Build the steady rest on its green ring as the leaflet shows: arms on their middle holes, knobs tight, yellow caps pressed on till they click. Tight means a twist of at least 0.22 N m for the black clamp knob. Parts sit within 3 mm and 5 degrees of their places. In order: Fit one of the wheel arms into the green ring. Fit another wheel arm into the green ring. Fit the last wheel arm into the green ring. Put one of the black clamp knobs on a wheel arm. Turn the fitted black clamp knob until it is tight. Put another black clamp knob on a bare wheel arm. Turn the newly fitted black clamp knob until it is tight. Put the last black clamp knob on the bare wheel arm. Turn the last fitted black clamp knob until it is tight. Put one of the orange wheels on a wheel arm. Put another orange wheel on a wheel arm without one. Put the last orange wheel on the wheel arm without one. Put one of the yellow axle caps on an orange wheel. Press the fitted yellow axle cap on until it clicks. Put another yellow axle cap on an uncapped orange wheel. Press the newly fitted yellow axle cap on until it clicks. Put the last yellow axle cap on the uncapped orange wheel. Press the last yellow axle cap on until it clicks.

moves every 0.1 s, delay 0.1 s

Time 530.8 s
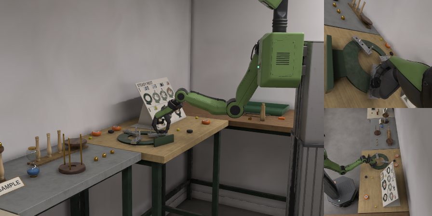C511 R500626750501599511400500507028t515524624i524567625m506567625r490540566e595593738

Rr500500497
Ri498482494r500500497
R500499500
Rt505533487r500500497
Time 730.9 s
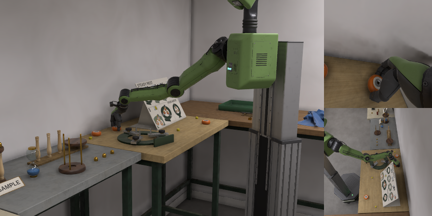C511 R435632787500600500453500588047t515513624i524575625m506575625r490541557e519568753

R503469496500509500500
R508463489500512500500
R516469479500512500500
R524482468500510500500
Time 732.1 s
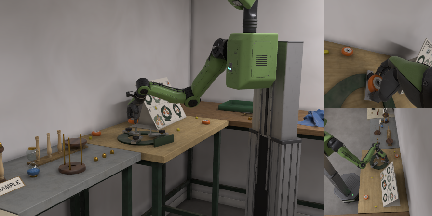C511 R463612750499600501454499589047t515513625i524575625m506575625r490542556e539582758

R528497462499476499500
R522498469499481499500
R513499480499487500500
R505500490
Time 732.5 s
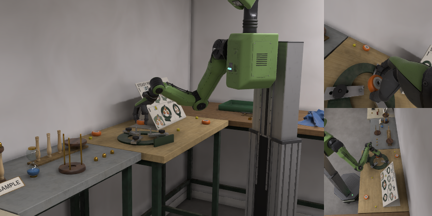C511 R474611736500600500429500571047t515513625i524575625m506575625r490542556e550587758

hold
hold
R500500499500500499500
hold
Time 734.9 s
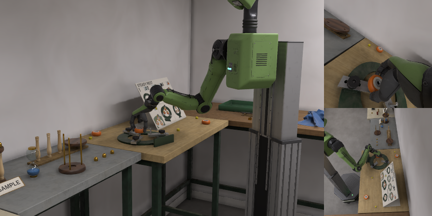C511 R471621731500600500415500553047t515513625i524575625m506575625r490542556e554590755

R500505499
R500505500500498500500
R500505500
R500505500500499500500
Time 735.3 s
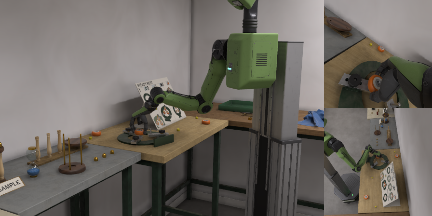C511 R471623731500600500414500551047t515513625i524575625m506575625r490542556e555590755

R500506499500498500500
R500506499
R501505500500499500500
hold
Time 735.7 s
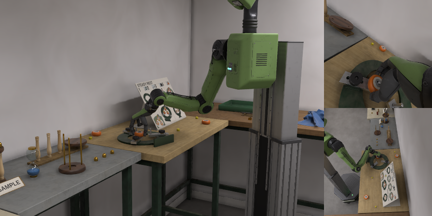C511 R471626731500600500413500549047t515513625i524575625m506575625r490542556e556591755

R500501500
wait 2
Rt501515498i499493499m500493498r500501500
Rt500503500i500498500m500498500r500501500
Rt500499500i500501500m500501500r500499500
Rt500498500i500502500m500502500r500499500
Rt500497500i500504500m500504500
Rt500495500i500507500m500507500r500500501
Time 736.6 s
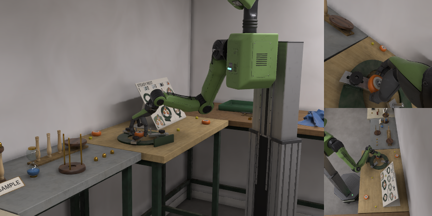C511 R471626731500600500413500549051t515510625i524576625m506576625r490542556e557591755

Rt500491500i500512500m500512500r500499505
Rt500495500r500498506
Rt500498500m500506500r500498506
Rt500501500r500500505
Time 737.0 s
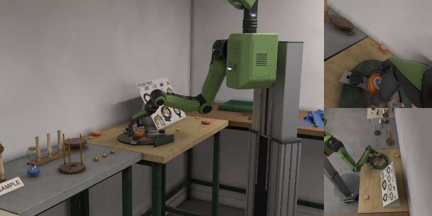C511 R471626731500600500413500549070t515503625i524588626m506588625r490540561e557591755

Rr500500504
Rt500501500
R500495500500501500500
R500483500500504500500
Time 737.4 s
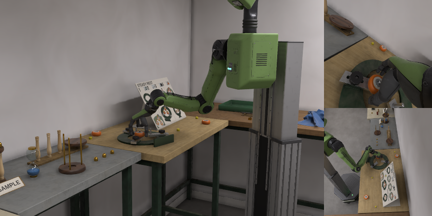C511 R471626731500600500413500549069t515504625i524589625m506589625r490540566e557591755

R496473504500509500500
R485471517501517499500
R475475531502522498500
R471481540503523498500
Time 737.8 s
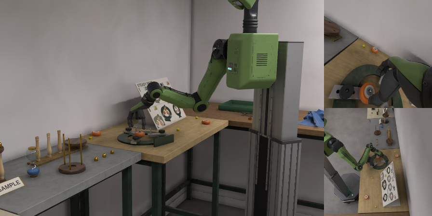C511 R467615736501600501424500565069t515504625i524589625m506589625r490540566e550588755

R472485545503523499500
R475484547502525499500
R479482548502526499500
R483479550501526500500
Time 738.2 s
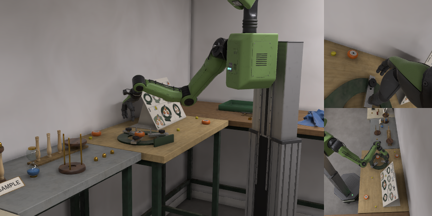C511 R455608755504600503452500588069t515504625i524589625m506589625r490540566e535580756

R487478550501526500500
R493476549500527500500
R498477545500526500500
R501481536500521500500
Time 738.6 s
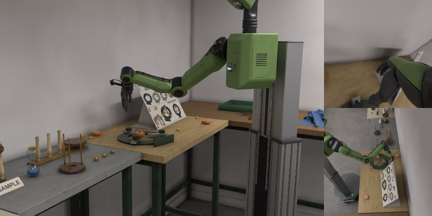C511 R450599776506600501490500600069t515504625i524589625m506589625r490540566e523569758

R503486524500515500500
R503493511500508500500
hold
R501500500
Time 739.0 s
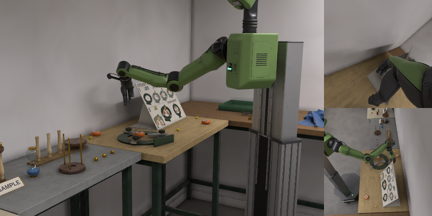C511 R450594784506600498510501600069t515504625i524589625m506589625r490540566e518561760

hold
B500500503
B500500514
B500500529
R499500497 B500500538
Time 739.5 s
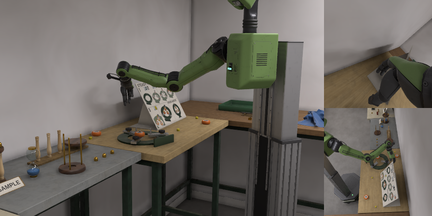C511 R449594782506600499508501600069t515504625i524589625m506589625r490540566e517561759

B500500535
B500500520
R501500502 B507500506
B522500502
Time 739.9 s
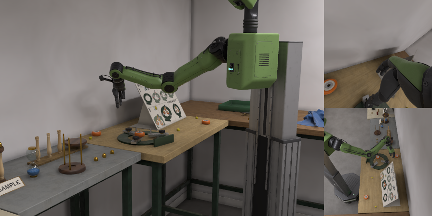C511 R440594766506600499498501600069t515504625i524589625m506589625r490540566e511562749

B537500505
R494502496 B546500508
B548500509
B541500508
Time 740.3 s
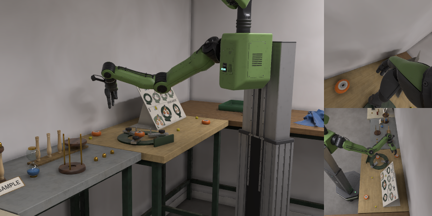C511 R427594758506600499497501600069t515504625i524589625m506589625r490540566e497561742

B527500505
hold
hold
hold
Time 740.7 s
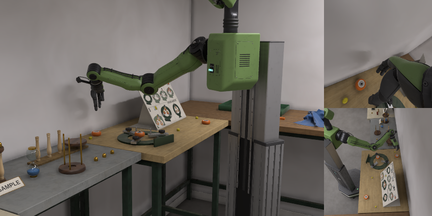C511 R414594749506600500495501600069t515504625i524589625m506589625r490540566e486562734

hold
hold
hold
hold
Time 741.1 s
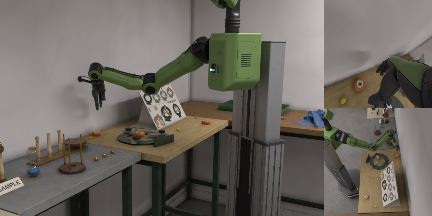C511 R415594749506600500495501600069t515504625i524589625m506589625r490540566e486561735

hold
hold
hold
R500506502500506503500
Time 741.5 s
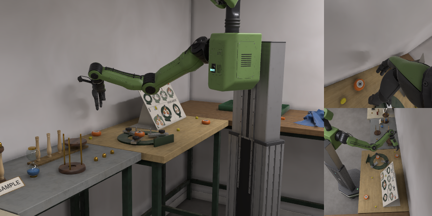C511 R416594750506600499495501600069t515504625i524589625m506589625r490540566e486561735

R500515505501511506500
R500531511501508504500
R498543517500503502500
R498542516500500501500
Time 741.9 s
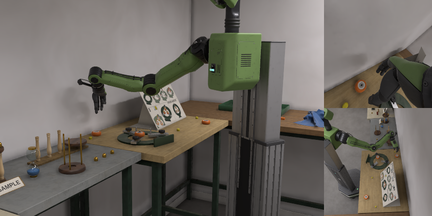C511 R415601752501600500506500600069t515504625i524589625m506589625r490540566e487563734

R499532512500498500500
R500517506
hold
hold
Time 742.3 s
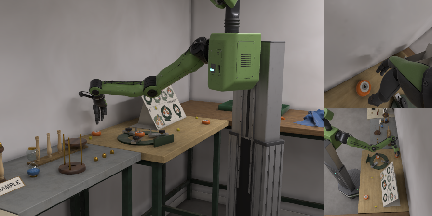C511 R415615757501600500505500600069t515504625i524589625m506589625r490540566e488565733

hold
hold
R500503500
R500506500e500506500
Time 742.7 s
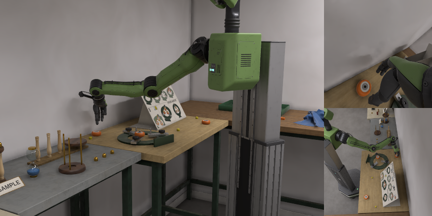C511 R414615757500600500504500600069t515504625i524589625m506589625r490540566e488565733

R500506500e500508501
hold
hold
hold
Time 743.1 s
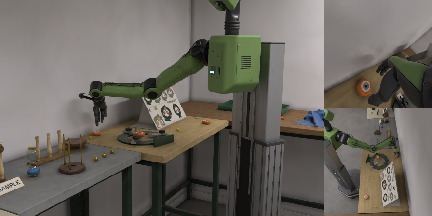C511 R414617758500600500504500600069t515504625i524589625m506589625r490540566e488568734

hold
hold
R499493499
R498485499500501500500
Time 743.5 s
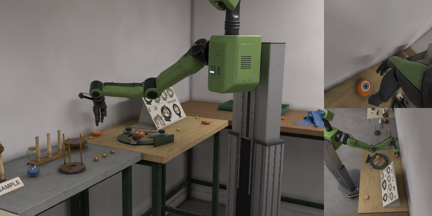C511 R415617758500600500504500600069t515504625i524589625m506589625r490540566e488567734

R498482499
R499484498
R499491499
R500497500500501500500
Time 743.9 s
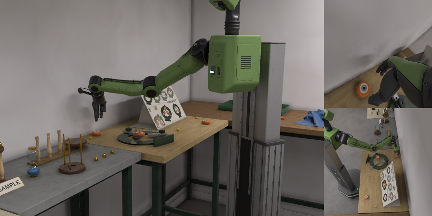C511 R414610757500600500505500600069t515504625i524589625m506589625r490540566e487566734

hold
hold
R500502500
R500508500e500509500
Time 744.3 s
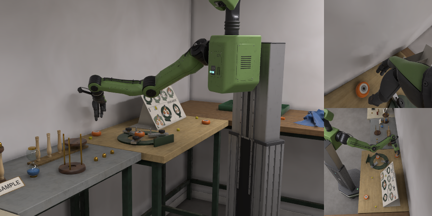C511 R414610757500600500506500600069t515504625i524589625m506589625r490540566e487565734

R500516500e500517500
R500518500e500519500
R500513500e500513500
hold
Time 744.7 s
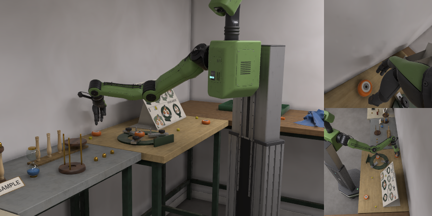C511 R414616757500600500506500600069t515504625i524589625m506589625r490540566e487571734

hold
hold
hold
hold
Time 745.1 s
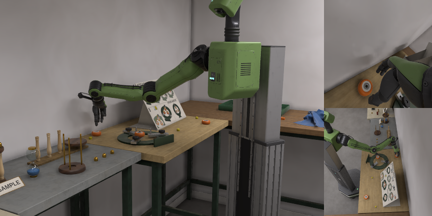C511 R414617757500600500506500600069t515504625i524589625m506589625r490540566e487572734

R500498500
R500491500e500492500
R500482500e500483500
R500476499e500478501
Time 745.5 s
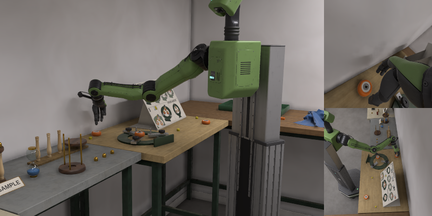C511 R414614757500600500506500600069t515504625i524589625m506589625r490540566e487571734

R500475499e500478501
R500477500e500479501
R500480500e500480500
R500480500e500480500
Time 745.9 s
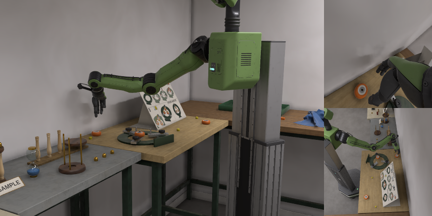C511 R414604757500600500506500600069t515504625i524589625m506589625r490540566e487562734

R500482500e501481500
R501487500e501483499
Re501491499
hold
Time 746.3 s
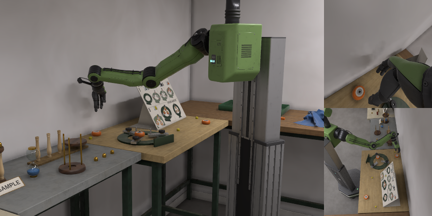C511 R414597757500600500506500600069t515504625i524589625m506589625r490540566e487553734

hold
hold
hold
R504504486500496499500
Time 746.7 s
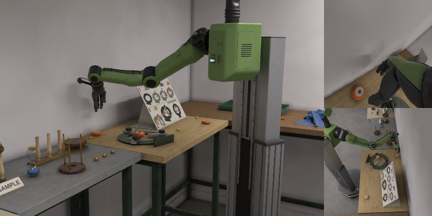C511 R414597757500600500506500600069t515504625i524589625m506589625r490540566e487553734

R510511472501491498500
R518517460501488497500
R525519454500486496500
R530519453499486495500
